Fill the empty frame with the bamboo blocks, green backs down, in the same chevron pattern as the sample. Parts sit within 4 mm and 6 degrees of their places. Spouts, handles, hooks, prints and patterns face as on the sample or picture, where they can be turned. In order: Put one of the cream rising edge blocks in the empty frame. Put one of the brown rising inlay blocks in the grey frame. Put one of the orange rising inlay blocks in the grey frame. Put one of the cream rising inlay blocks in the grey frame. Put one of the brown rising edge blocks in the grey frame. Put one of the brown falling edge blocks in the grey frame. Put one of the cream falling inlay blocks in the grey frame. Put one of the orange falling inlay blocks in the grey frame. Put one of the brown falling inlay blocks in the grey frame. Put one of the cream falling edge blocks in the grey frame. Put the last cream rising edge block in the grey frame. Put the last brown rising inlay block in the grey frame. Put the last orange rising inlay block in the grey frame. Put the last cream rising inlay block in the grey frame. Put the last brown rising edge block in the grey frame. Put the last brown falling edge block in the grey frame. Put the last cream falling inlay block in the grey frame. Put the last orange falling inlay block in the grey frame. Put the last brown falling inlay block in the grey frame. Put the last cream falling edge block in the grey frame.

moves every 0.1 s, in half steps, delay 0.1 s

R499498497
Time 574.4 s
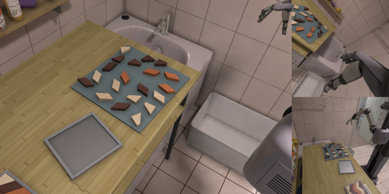C548 R626632466500600500430500571081t513490603i518589604m503590605r489590602e605562394

B501498504
B503491513
B507482527
B511473541
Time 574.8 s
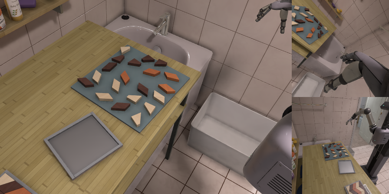C548 R623632468500600500428500570081t513490603i518589604m503590605r489590602e605562396

B514465554
B517459564
B519454572
B521451577
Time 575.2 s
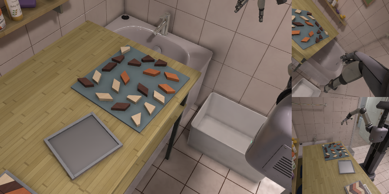C548 R605632485500600500418500557081t513490603i518589604m503590605r489590602e599562409

B522449580
B522450579
B521451576
B520455571
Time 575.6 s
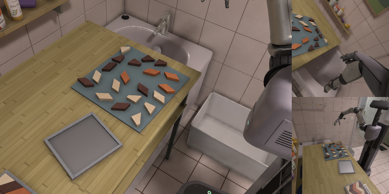C548 R574632503500600500407500538081t513490603i518589604m503590605r489590602e586562427

B517460564
B514467553
B510474541
B507482527
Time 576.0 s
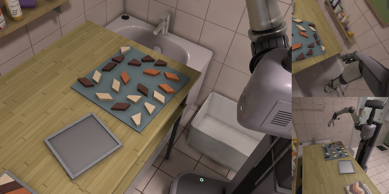C548 R546632512500600500402500520081t513490603i518589604m503590605r489590602e570562441

B503491513
hold
hold
hold
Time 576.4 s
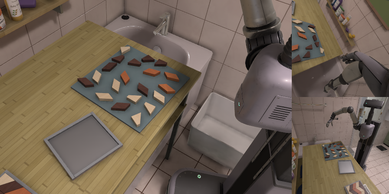C548 R543632513500600500402500518081t513490603i518589604m503590605r489590602e568562442

hold
hold
hold
hold
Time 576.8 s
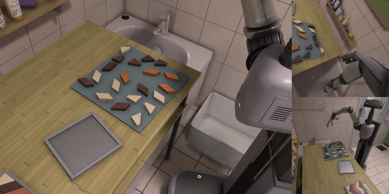C548 R543632513500600500402500518081t513490603i518589604m503590605r489590602e568562442

hold
R501506498e499508502
R501520498e499522502
R501540498e501540503
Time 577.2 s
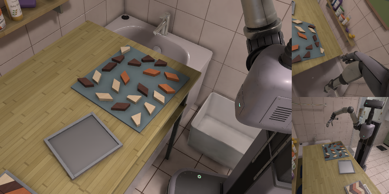C548 R543632512500600500402500518081t513490603i518589604m503590605r489590602e568562442

R501558498e501554504
R501568498e501560504
R501566498e501562504
R499562497e499562502
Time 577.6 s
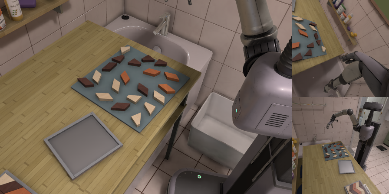C548 R543641513500600500402500518081t513490603i518589604m503590605r489590602e568568443

R499558497e500562500
R499552497e501560498
R501538498e501550496
R501520498
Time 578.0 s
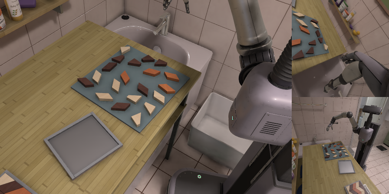C548 R543650513500600500402500518081t513490603i518589604m503590605r489590602e568578443

hold
hold
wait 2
R499502497
R496508492499498497500
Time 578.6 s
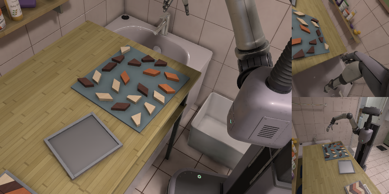C548 R543652513500600500402500518081t513490603i518589604m503590605r489590602e568582442

R492520487494494494500e498504508
R483538475489488490500e497508516
R475556467483484486500e499512523
R467572454481478481500e497516528
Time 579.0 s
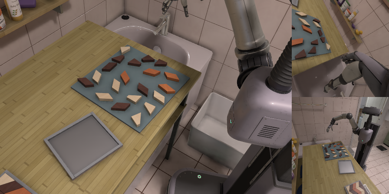C548 R542654511502600498401503515081t513490603i518589604m503590605r489590602e568582443

R458584440478470478500e495520534
R452592428476464476500e495524541
R447598418476458476500e496530545
R441596409476454476500e497534549
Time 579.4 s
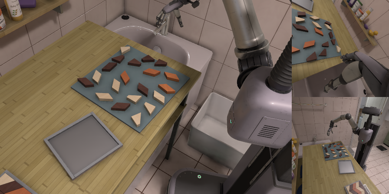C548 R536668502516598486401516498081t513490603i518589604m503590605r489590602e567586450

R435590403480448479500e498538552
R428580397484446484500e500540552
R420568396490444493500e504542554
R413552398495444503500e506544554
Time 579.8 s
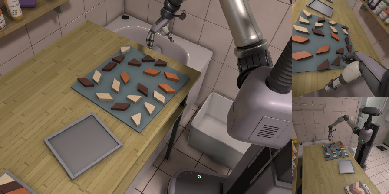C548 R528681489530594482407525473081t513490603i518589604m503590605r489590602e566590455

R403534404499444510500e507546555
R396514412502448520500e512550554
R392496425507456525500e516554556
R395482441507468530500e520558557
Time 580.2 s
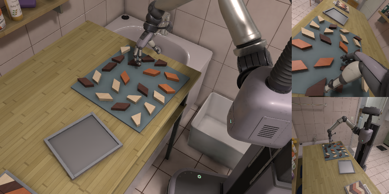C548 R514688474533594489418523447081t513490603i518589604m503590605r489590602e567597463

R404472465507482532500e523562558
R416466492505496529500e529568560
R429464523506510527500e535574560
R447464552505524523500e540576557
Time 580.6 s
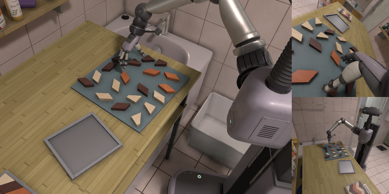C548 R497685468518598497423512437081t513490603i518589604m503590605r489590602e571609474

R462466578507534519500e546576553
R479468598507542517500e549568545
R492470609508546515500e548562539
R502472612506546513500e545556531
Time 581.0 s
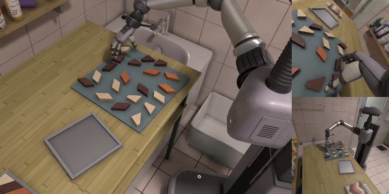C548 R491681477509600497415506448081t513490603i518589604m503590605r489590602e576617480

R510474606505544510500e543548524
R515478595506540508500e538538519
R517482579504532508500e529528514
R515488557504524506500e524522510
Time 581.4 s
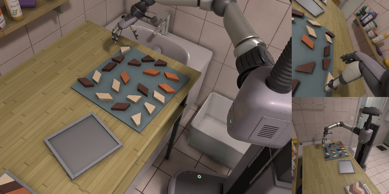C548 R491677494503600498405502470081t513490603i518589604m503590605r489590602e582625484

R510492535e515512505
hold
hold
hold
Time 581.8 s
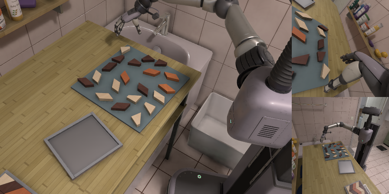C548 R493676501500600500402500480081t513490603i518589604m503590605r489590602e585627485

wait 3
R501496496
R502496494
hold
hold
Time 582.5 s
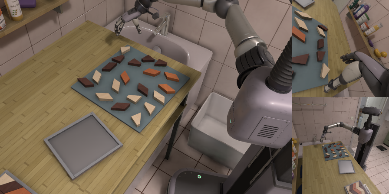C548 R493675501500600500402500480081t513490603i518589604m503590605r489590602e585627485

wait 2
Rm500499500
Ri498500500m500487500r500493501
Ri497500500m500460488r500468497
Ri496500500m501454471r501447475
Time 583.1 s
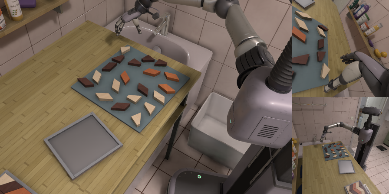C548 R493675501500600500402500480081t513490603i517589604m503581605r489585603e586627485

Ri497500500m502465461r502455458
Rm502485470r501478462
Rr501495479
Rm500499495
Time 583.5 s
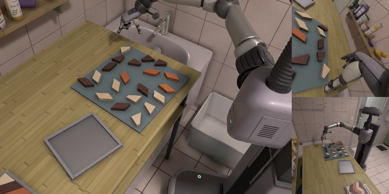C548 R493675501500600500402500480061t513489603i513589604m505537564r491533560e586627485

Rm500500498r500500495
R501516498508502501500t500508501i500492501m500500499
R499548497526502504500t500512501i500489501
R497578495541502509500t500508501i500492501
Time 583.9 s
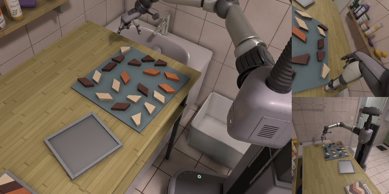C548 R493676501500600502402500480054t513494604i513584605m505537563r491533556e586627485

R497598495551500510500t500505500i500494500
R497588491547498511500t500503500i500496500
R499558491531498508500t500511501i500488501m500500498r500501498
Rt500504500i500496500m500500499r500501500
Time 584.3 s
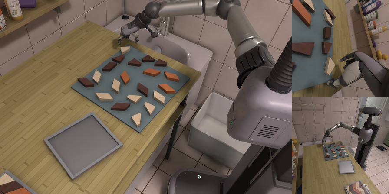C548 R492690502496597526402501481042t513502605i513575605m505537563r491533555e588629486

Rt500499500i500502500m500500501
R501502498m500500501r500500501
hold
hold
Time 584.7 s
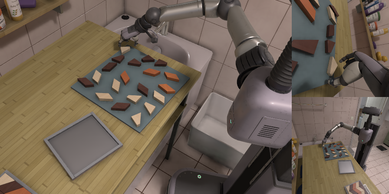C548 R492692501494595530402500481040t513503605i513575606m505537562r491534555e588629486

R496504501
R489508503502498501500
R489514503
R491518501
R498518499
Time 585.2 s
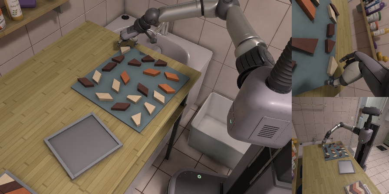C548 R491693502494595530402500480041t513502605i513575606m505537562r491534555e586629486

R501516498
hold
hold
R501500498
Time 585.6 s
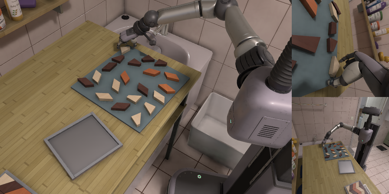C548 R491696502494595530402500480041t513502605i513575606m505537562r491534555e585629485

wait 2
R501500498t500503500i500496500
R501502498
Rt500503500i500496500
R501502498t500503500i500496500
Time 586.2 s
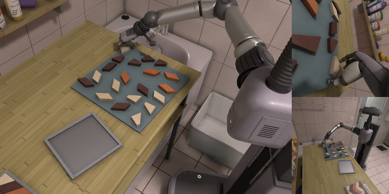C548 R491697502494595530402500480037t513505605i513572606m505537562r491534555e585629485

Rt500503500i500496500
Rt500503500i500496500
Rt500503500i500495500
Rt500503500i500495500
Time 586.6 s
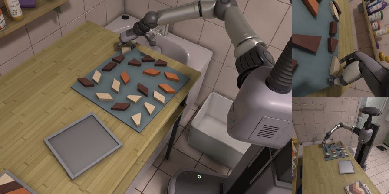C548 R491697502494595530402500480031t513508605i513566606m505537562r491534555e585629485

Rt500503500i500495500
R501496498t500504500i500495500
R501488498t500502500i500497500
R501476498t500507499i500493498m500500498r500500498
R498462493t501512499i501489498m500500497
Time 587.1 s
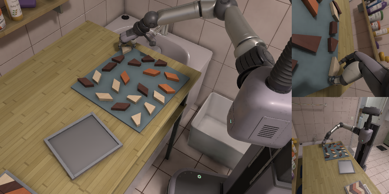C548 R491696502494595530402500480028t513509605i513563606m505537562r491534555e585629485

R496454486r500500498
R488452467500496500500t500513499i501488498m500500497r500500498
R479458447500494500500r500500498
R468468418500490500500m500500497r500500498e475484492
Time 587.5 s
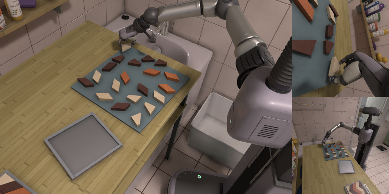C548 R490691501493595530402500479026t513511605i513562605m505537559r491534553e586628485

R457478392500488500500r500500498
R447486365499484502500
R440492348499482502500m500500498r500501498
R436496334499480502500
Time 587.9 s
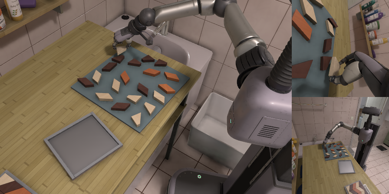C548 R484687487492595530403500474026t512511605i513562605m505537556r491534551e581624484

R433500329499480502500e410468452
R432500327499480502500m500500498r500501498e405476444
R434502327497480501500
R434500327497478501500
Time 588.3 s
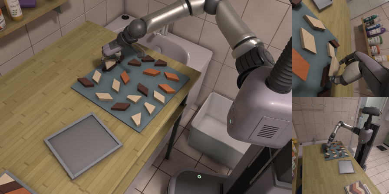C548 R473687459487595529407499463026t512511605i513562605m505537554r491536548e564618474

R432498327497478503500
R432498327499478504500e406498413
R432498327499480504500e409506405
R434498327499480502500e412516400
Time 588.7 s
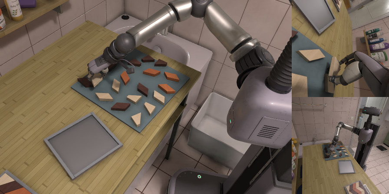C548 R463687436484595526411498454026t512511605i513562605m505537553r491536548e553617465

R434498327499480502500e417522391
R434500327497480501500e422532384
R433500329497480503500e430540379
R438504339497480503500e440548380
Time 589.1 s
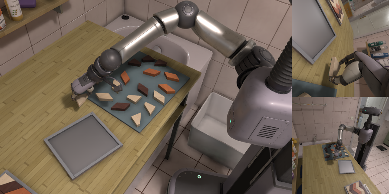C548 R453687411481595524416497445026t512511605i513562605m505537553r491536548e540619449

R444508354499482504500e451556383
R455516378499484502500
R464522402499488502500
R476524431499492502500
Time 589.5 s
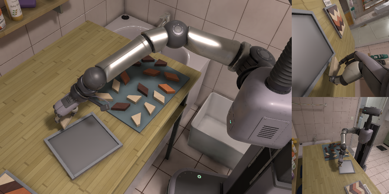C548 R442689386478595521423496437026t512511605i513562605m505537553r491536548e531630428

R484522453
R492514472499496502500
hold
hold
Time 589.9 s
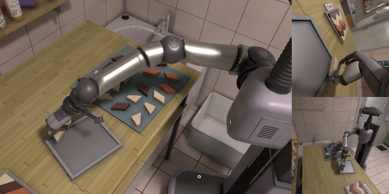C548 R440692378476595520425495434026t512511605i513562605m505537553r491536548e529634422

hold
hold
R496494494499500497500
R491494489496498494500
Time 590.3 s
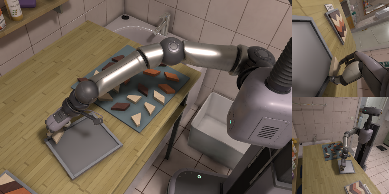C548 R439692378476595520425495434026t512511605i513562605m505537553r491536548e529634421

R491506489496498492500
R494520492
R499526497499498497500
R501524498
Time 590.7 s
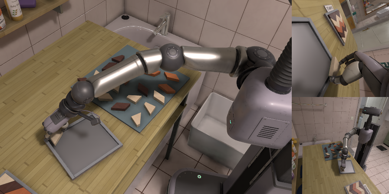C548 R438694376479596518426496433026t512511605i513562605m505537553r491536548e529638418

R498516499
R499510497
hold
R499502497
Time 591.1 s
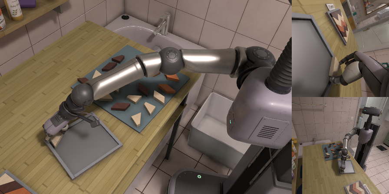C548 R438696376479596518426496433026t512511605i513562605m505537553r491536548e529640417

hold
hold
hold
hold
R502498501
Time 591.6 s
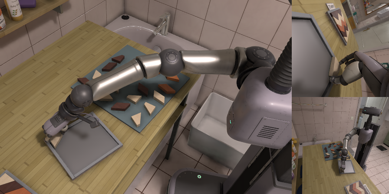C548 R437697376479596518426496433026t512511605i513562605m505537553r491536548e529641416

hold
Rt500506499i501494499
R502496501t500501500i500499500
R501494498t500499500i500502500
Rt500497500i500503500
R501490498t500496500i500504500
R503486499t500496500i500506500m500500502r500499502
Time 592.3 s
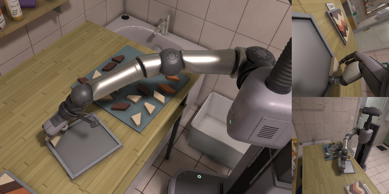C548 R437696376479596518426496433030t512509605i513565605m505537553r491536548e529641416

R503476503t501500500m500500505r500499504
R504466506t500502500m500500505r500498505
R505458516499500497500t500502500m500500505r500499505
R509456530m500500504
